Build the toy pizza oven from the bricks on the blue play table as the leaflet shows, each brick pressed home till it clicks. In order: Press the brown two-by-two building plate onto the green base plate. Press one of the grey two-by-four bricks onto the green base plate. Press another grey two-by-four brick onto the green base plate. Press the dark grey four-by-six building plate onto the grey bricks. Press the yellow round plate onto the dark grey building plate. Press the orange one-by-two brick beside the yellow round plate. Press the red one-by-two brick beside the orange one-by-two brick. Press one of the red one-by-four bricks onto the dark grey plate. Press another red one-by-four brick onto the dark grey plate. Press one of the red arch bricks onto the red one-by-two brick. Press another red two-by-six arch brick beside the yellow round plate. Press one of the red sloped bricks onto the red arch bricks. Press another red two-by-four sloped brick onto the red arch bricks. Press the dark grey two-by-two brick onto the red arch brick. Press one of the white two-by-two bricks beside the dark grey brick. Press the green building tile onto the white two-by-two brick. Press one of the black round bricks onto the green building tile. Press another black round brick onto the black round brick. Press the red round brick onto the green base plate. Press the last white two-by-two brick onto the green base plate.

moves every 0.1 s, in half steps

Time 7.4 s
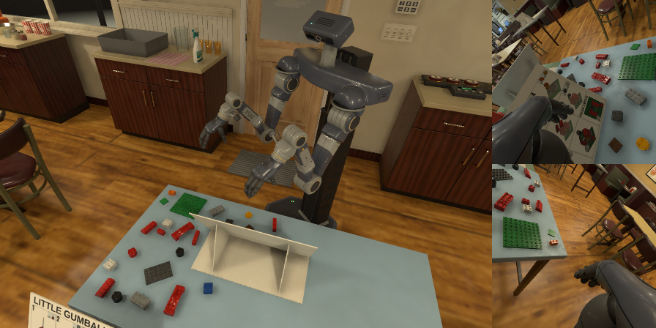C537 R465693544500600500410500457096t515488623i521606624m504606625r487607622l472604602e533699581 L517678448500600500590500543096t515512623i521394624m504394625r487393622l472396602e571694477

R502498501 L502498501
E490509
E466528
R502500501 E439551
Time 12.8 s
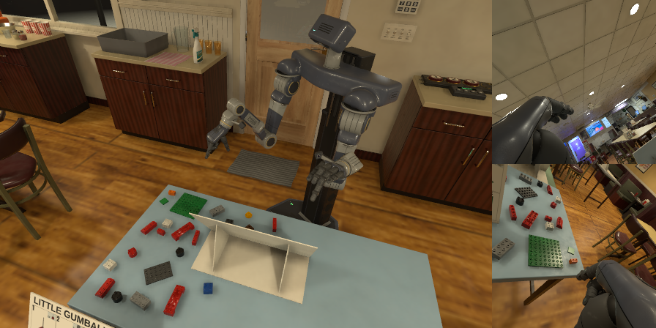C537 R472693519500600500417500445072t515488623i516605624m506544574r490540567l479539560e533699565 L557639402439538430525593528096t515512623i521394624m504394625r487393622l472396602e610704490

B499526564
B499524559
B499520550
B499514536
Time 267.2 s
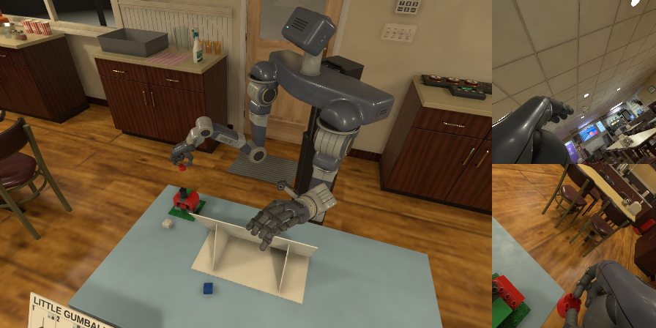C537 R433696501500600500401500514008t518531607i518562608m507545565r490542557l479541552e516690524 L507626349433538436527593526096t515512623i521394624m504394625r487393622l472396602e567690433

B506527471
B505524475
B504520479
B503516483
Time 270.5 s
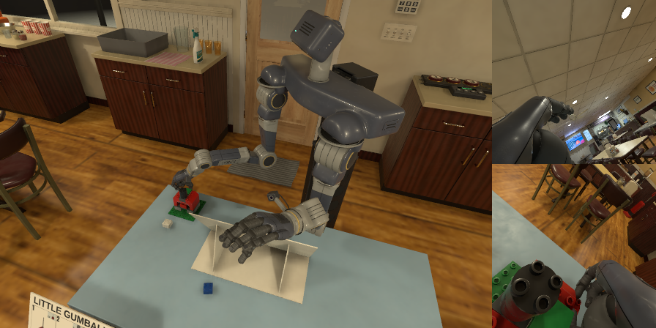C537 R431728492501600501404501529008t519531607i518562608m507545564r490542558l478541552e527690516 L495626342426538444530593522096t515512623i521394624m504394625r487393622l472396602e565690418

R500518498
R500508498
R500504500
R502504500
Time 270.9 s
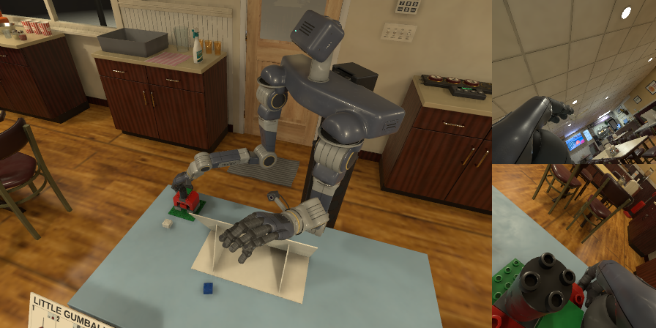C537 R431731492501600501404501529008t519531607i518562608m507545564r490542558l478541552e527690516 L495626342426537444530593522096t515512623i521394624m504394625r487393622l472396602e565690418

R502502500
hold
hold
R502504500
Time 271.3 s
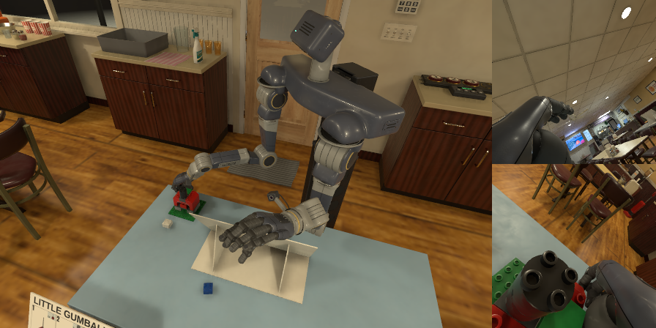C537 R431731492501600501404501529008t519531607i518562608m507545564r490542558l478541552e527690516 L495626342426537444530593522096t515512623i521394624m504394625r487393622l472396602e565690418

R502510500
R502514502t499504499m500500501
R502516502t499504499i501494498m500499500
R502520502t499505498m500500499r499501499
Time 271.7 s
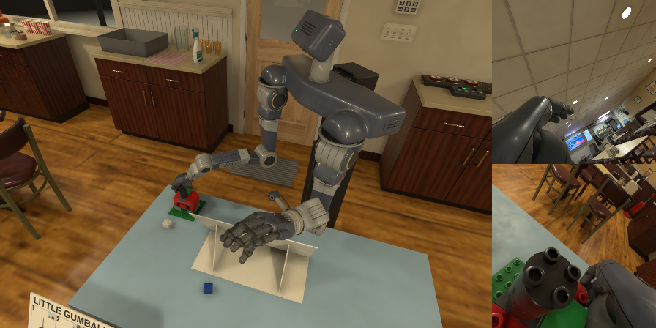C537 R431732492500600501404500529008t519531606i518562608m507545565r490542558l478541552e528690516 L496625342426537444530593522096t515512623i521394624m504394625r487393622l472396602e565690418

R502522502t499506498i501493497l500501499
R502526502i501492497r500501498
R502530502t500508497m500500499r500500499
hold
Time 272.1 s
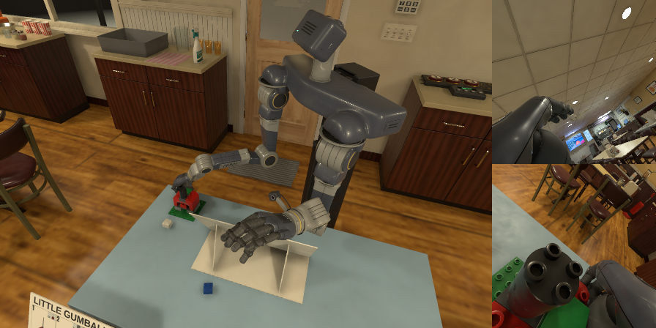C537 R431733492499600500404499529008t518530606i518562607m507545563r490543556l478542551e528690516 L496625342426537444530593522096t515512623i521394624m504394625r487393622l472396602e565690418

hold
hold
R502512502t500504499i501496499
R502498502t500500501i500499500
R502496500t500498500i500501500
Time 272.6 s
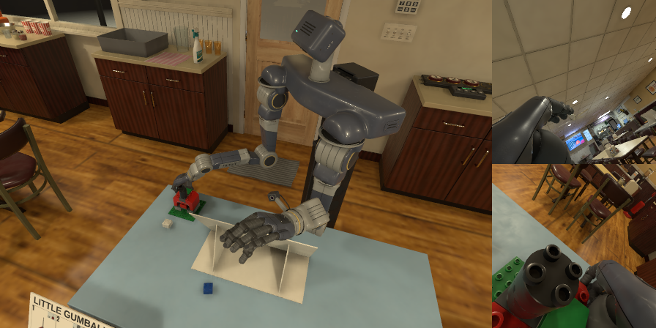C537 R431732492501600501404500529008t518531606i518562607m507545563r490543556l478542551e528690516 L495626342426538444530593522096t515512623i521394624m504394625r487393622l472396602e565690418

R502494500i500502500
Rt500498499
R502492500
R502486502i500501500m500500501r500500501l500500501
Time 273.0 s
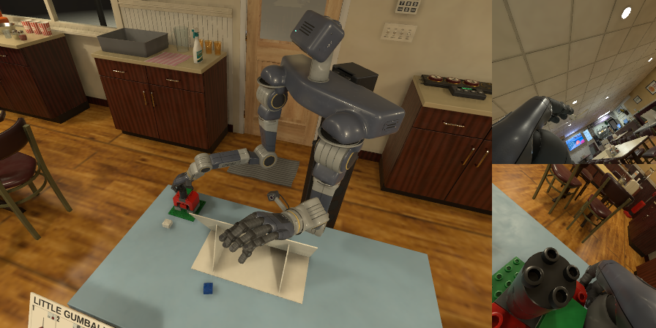C537 R431731492501600501404501529011t518528605i518564607m507545563r490543556l478542551e527690516 L495625342426537444530593522096t515512623i521394624m504394625r487393622l472396602e565690418

R500482502m500499505r500499502l501498503
R500488502t499500501i499501501m500498507r500498506l501497504
R502494500m500499507r500499504l500499504
Rm500500506r500497504l500500503
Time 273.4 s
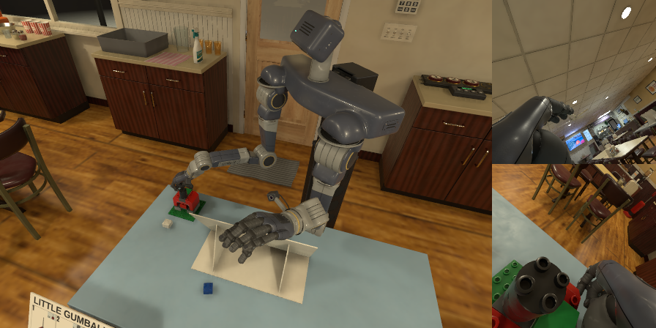C537 R431729492501600501404501529011t518528606i517565608m507543570r490541561l478539555e527690516 L495626342426537444530593522096t515512623i521394624m504394625r487393622l472396602e565690418

Ri500501500r500498503l500500503
R502496500t500499500m500501503r500499503
R500478502r500500502
R500454500l501500501
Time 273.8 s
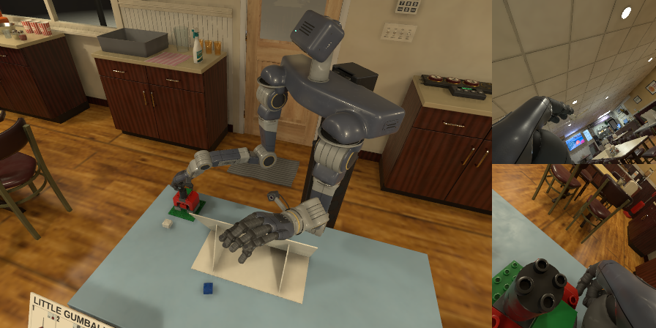C537 R431727492501600501404501529013t518527606i517566608m507544574r490539564l478539558e527690515 L495626342426537444530593522096t515512623i521394624m504394625r487393622l472396602e565690418

R500428500r500501502l501500501
R501410496l501500501
R498404487500502500500
R495408473
